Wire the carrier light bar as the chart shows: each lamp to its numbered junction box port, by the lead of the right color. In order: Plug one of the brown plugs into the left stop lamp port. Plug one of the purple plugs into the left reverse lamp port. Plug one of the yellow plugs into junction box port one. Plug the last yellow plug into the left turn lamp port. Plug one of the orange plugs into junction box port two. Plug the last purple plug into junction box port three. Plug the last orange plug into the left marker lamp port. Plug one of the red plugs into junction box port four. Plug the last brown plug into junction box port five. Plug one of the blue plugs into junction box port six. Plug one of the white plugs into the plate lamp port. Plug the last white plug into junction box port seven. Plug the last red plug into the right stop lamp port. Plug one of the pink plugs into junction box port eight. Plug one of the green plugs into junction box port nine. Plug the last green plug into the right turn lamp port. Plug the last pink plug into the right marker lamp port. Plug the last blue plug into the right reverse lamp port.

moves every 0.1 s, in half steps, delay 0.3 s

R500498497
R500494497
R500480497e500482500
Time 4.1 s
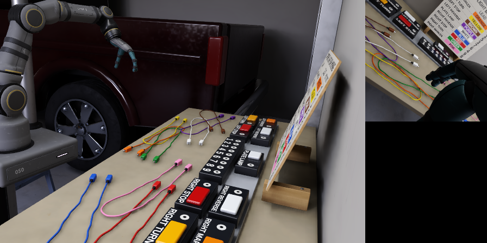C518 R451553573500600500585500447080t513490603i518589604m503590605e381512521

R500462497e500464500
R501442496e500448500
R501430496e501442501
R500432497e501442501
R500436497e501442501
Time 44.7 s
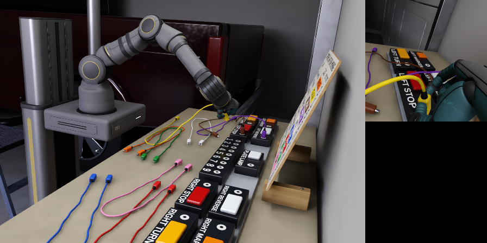C518 R549587530494584554590482539004t515527590i515549592m505538552e480516540

R521532456521546521500e511526489
R519536462517538517500t502514492i503486491
R516540468513530513500t501510495i502490494m500500499
R511532477510518507500t501508496i502492495
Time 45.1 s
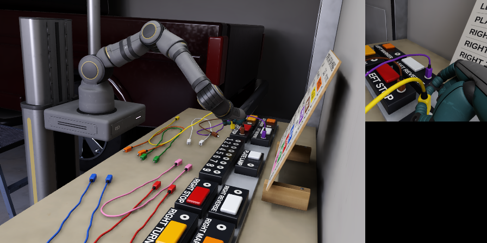C518 R554591521500575566599493508004t515527590i515549592m505538552e482520536

R506520489506510503500
Rm500500501
R500502497500502500500
hold
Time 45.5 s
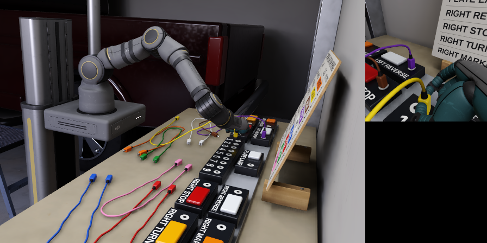C518 R556597516506570571600500492004t515527590i516549592m505538552e484525534

hold
hold
R500498500
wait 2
R504498510
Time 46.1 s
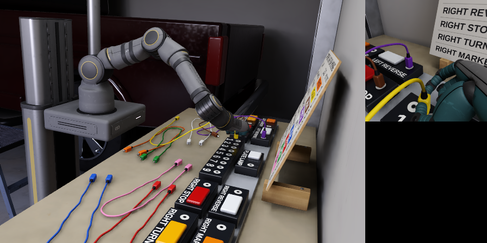C518 R556597516506570571600500491004t515527590i517549592m505538553e484526534

R511500523500500497500
R515502533500500494500
R517508534499500493500
R513508524500500494500
R508508514
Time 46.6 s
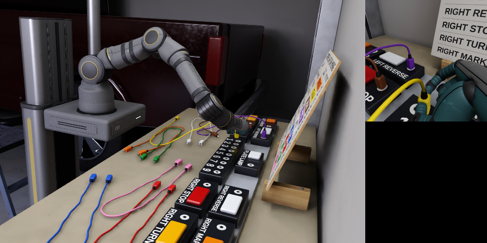C518 R557597518507570571600499491004t515527590i517549592m505538553e484525534

R503508506
R501510501
R500510500
R501508499
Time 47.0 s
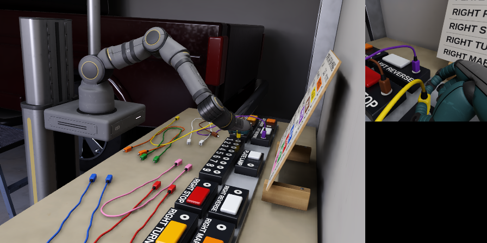C518 R560599521509570571600496491004t515527590i517549592m505538553e485525536

R501506499
R501506499t501509496i500491495
Rt502511495i501489494
R500506500t502513494i502488493
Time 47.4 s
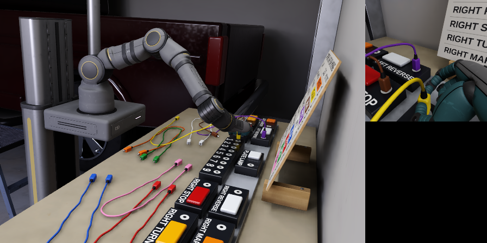C518 R560600522509570571600496491004t515527590i517549591m505538553e485526536

R500506500t502515493i503486492
R500508500t501517491i503485490
R499512499t502519490i504484489
R499514499
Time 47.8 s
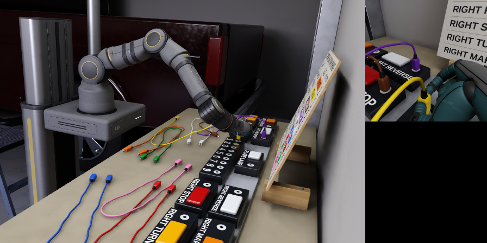C518 R560600522509570571600496491004t516526590i515549591m505538553e485527536

R500516500t501518490
R497518500i504483489
R497520500
R497522500
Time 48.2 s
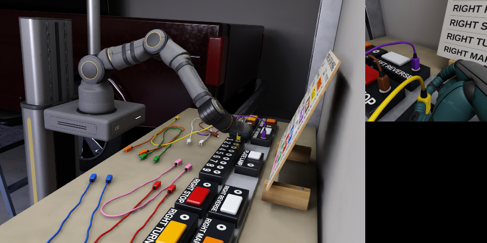C518 R560601521509570571600496491004t517527590i515549591m505538553e486527535

R499522499
R499522499
R499522499
R497522500
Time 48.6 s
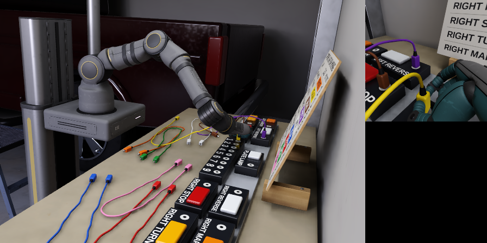C518 R560602522509570571600496491004t518527590i515549591m505538553e486528535

R497518500
hold
R499516501
hold
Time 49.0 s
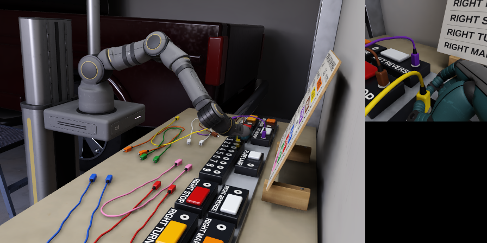C518 R560603521509570571600495491004t518527590i515549591m505538553e486529535

hold
R500508500t499513493i503488493
R499498499t500504498i501496498
R499496499t500499500i500501500
R499494499t500498500
Rt500498500i500502500
R499494496t500497500i500503500
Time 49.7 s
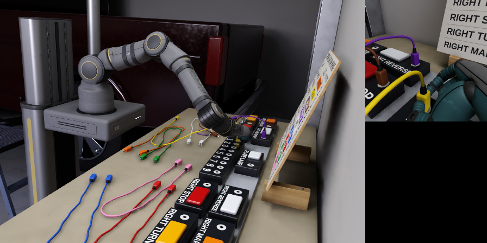C518 R560604521509570571600496491004t518527590i515549591m505538553e486529535

R497488483t499496500i499504500
R496480465t499498500i499505500m500500501
R492466438t498499500m500499504
R490452417t498501500m500498506
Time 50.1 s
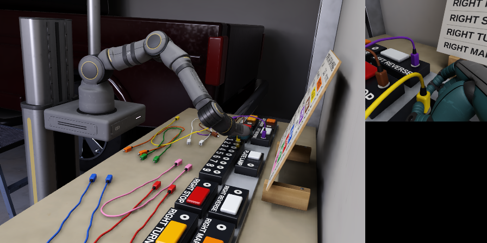C518 R560603521509570571600496491008t518524590i515552591m505538553e486528535

R488432405t498501500m500499506
R488416408t498500500m500500505
R490398425m500500504
R492388443
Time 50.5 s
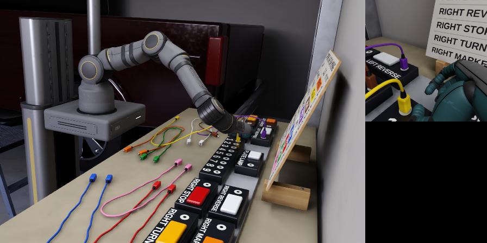C518 R559598512509570571600496491011t516522590i514556591m505536557e485529531

R494392466
R496406482
R499438493
R500466497
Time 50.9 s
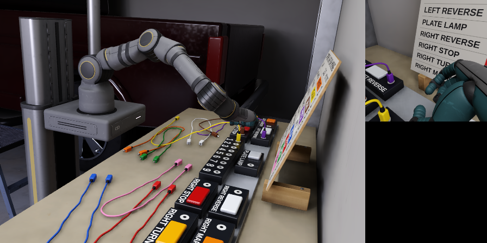C518 R557582500509570571600496491011t515522590i514556591m505536562e482527526

hold
hold
hold
hold
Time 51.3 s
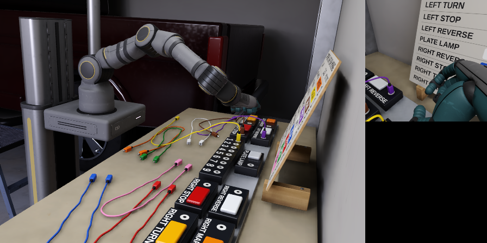C518 R557573499509570571600496491011t515522590i514556591m505536562e480523525

B500503500
B500511500
B500522500
B500535500
B501546501
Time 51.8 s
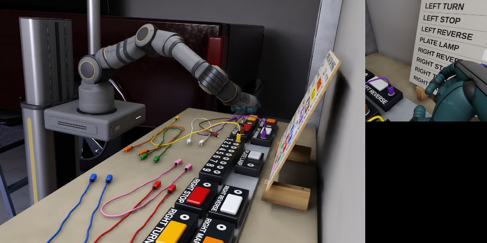C518 R557572499509570571600496491011t515522590i514556591m505536562e480523525

B501554501
B501561501
B500566500
B501569500
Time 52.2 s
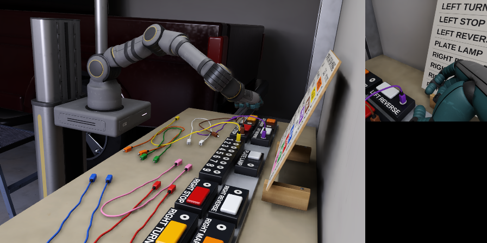C518 R563572514509570571600496491011t515522590i514556591m505536562e485523538

B501569501
B501566501
B500561501
B500555500
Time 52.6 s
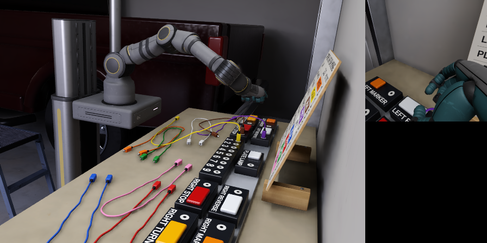C518 R573572540509570571600496491011t515522590i514556591m505536562e494523562

B500546500
B501536500
B501524501
B500511500
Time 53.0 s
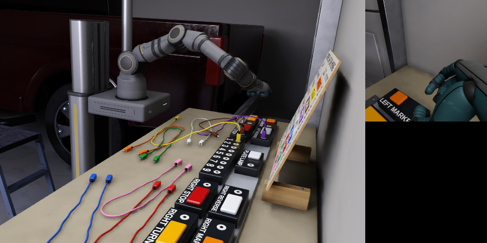C518 R582572563509570571600496492011t515522590i514556591m505536562e504523586

hold
hold
hold
hold
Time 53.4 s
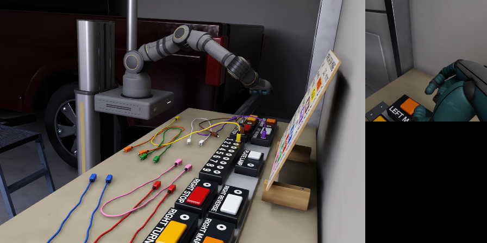C518 R586572571508570571600496492011t515522590i514556591m505536562e508523596

hold
hold
R493500501496492496500
R486500506492482491500
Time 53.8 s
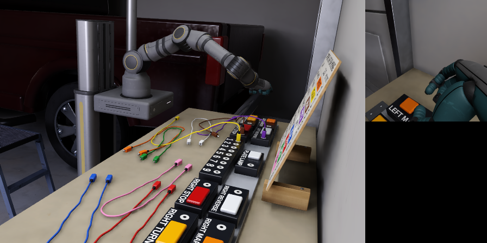C518 R585572570509570571600496492011t515522590i514556591m505536562e508523596

R480500508486472489500
R474500511482466484500
R469500514479460482500
R462502515477454477500
R452502520476446473500
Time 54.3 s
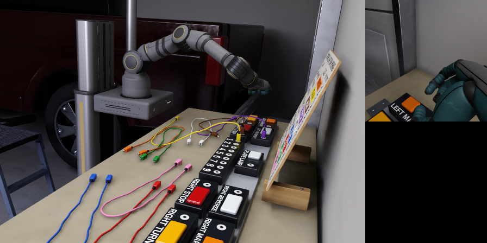C518 R584572571506572569600493499011t515522590i514556591m505536562e508523596

R440504525473438467500
R428506532473430462500
R416506538471424456500
R408510541472418452500
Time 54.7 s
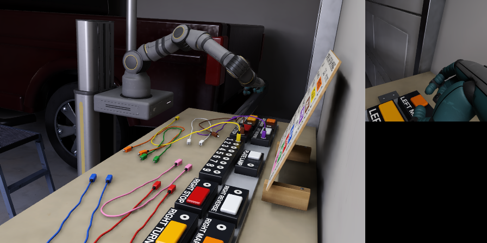C518 R578573573499580560596483523011t515522590i514556591m505536562e507523596

R402510543473416450500
R398514545476414448500
R394516546480414446500
R391518546483414446500
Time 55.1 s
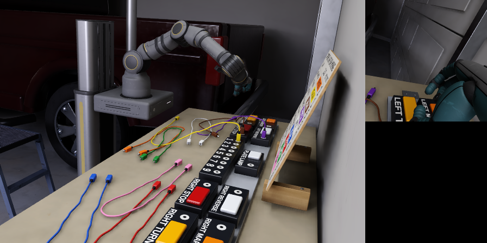C518 R566575578498589546575471560011t515522590i514556591m505536562e506518599

R391520546488414445500
R391524546490414445500
R391528546495414443500
R391532546497414443500
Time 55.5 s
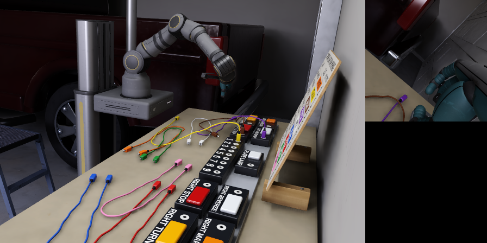C518 R551577585506594534531465589011t515522590i514556591m505536562e503511603

R391536546502414442500
R395540545504416445500
R402542541507418445500
R412544536510424451500
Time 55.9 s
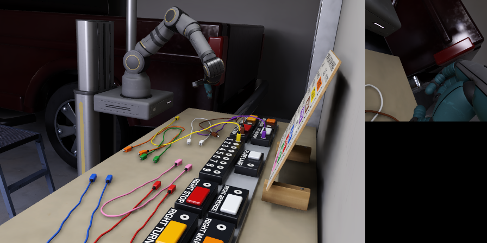C518 R535582592519592535479469593011t515522590i514556591m505536562e498505607

R423544531510430456500
R435544525510440462500
R445544521510448468500
R453546518510454470500
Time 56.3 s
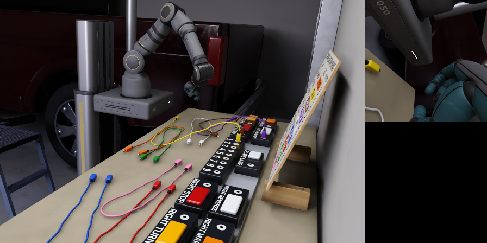C518 R520588600528583548434480572011t515522590i514556591m505536562e494501609

R459552515511458475500
R465560513509466480500
R472564511507474484500
R482550507
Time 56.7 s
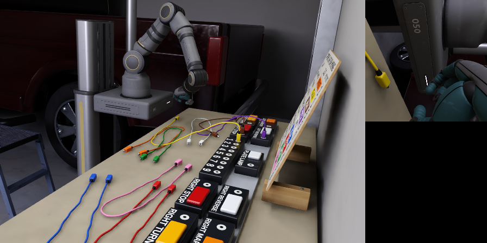C518 R510594604527575561413492548011t515522590i514556591m505536562e493501608

R490530504
hold
hold
hold
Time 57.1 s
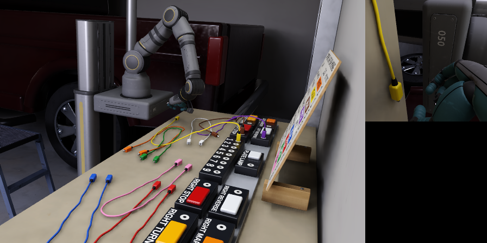C518 R505604606524569568406499533011t515522590i514556591m505536562e497505606

hold
R499520496499500501500
R500538494496498501500
R500550494
R500548497
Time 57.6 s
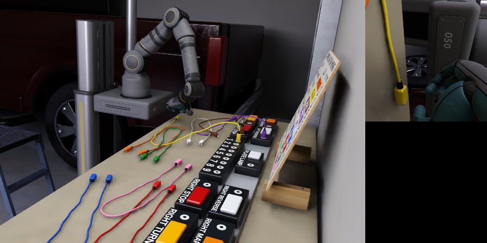C518 R505605607524569568405500533011t515522590i514556591m505536562e498506606

R500534497
R499520499
hold
hold
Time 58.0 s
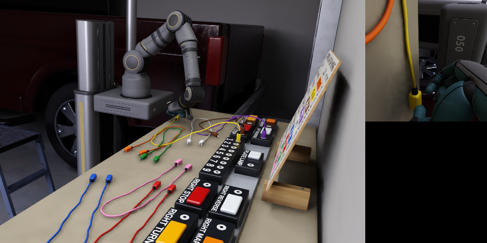C518 R505611606522570567405500532011t515522590i514556591m505536562e502510605

R500500500
hold
Rt500502500i500498500
Rt500505500i501495500
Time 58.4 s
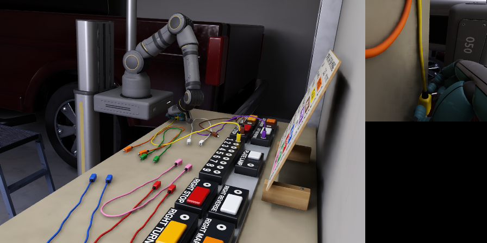C518 R505614606523571567405500532011t515522590i514556591m505536562e503511604

hold
Ri501495500
Ri500495500
Rt500502500i500499500
Rt500504498i501495497m500500499
Rt501511494i502489493m500500498
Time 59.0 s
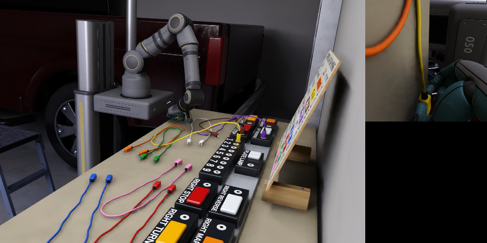C518 R505614606523571567405500532005t515526590i515552591m505536562e503511604

Rt502516491i504484489m500500497
Rm500500497
Rt502517490i504482489m500500497
Rm500500497
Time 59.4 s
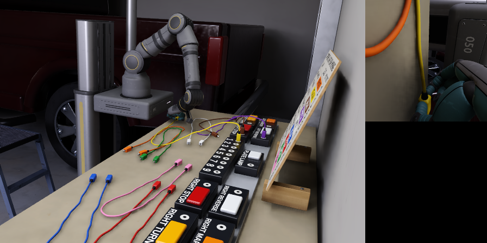C518 R505614606523571567405500532003t515527590i515550591m506536561e503511604

hold
Rm500500497
hold
R501496499
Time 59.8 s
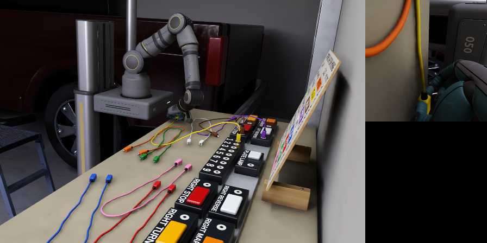C518 R505614606523571567405500532003t515527590i515550592m506536557e503511604

R501478499500502500500m500501498
R504454499500506500500
R517420497500516500500
R533394496503526500500
R559384495503538500500
R582388492503544500500
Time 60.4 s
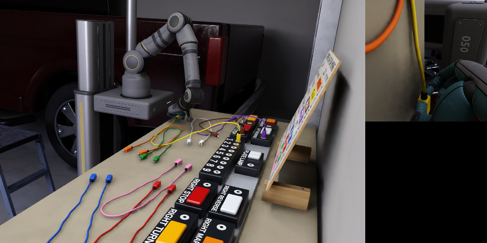C518 R505611606523571567405500533003t515527590i515550592m506537554e501509605

R608402489503546500500
R629416485503546500500
R646432482501546499500e516510504
R658442478503544497500
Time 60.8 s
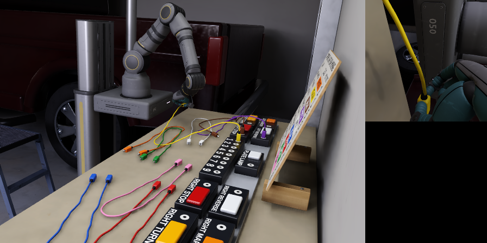C518 R512595605534571562412500548003t515527590i515549592m506537553e493501607

R668454474503540497500
R674464471503536497500
R680474468501528499500
R680480465501520499500
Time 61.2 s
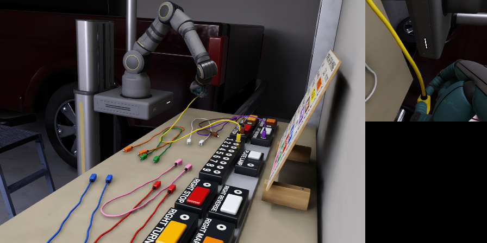C518 R534584602548571552426500568003t515527590i515549592m506537553e493501608

R670486464503518503500
R657492463501518507500
R625494467504528518500
R584496471507546535500
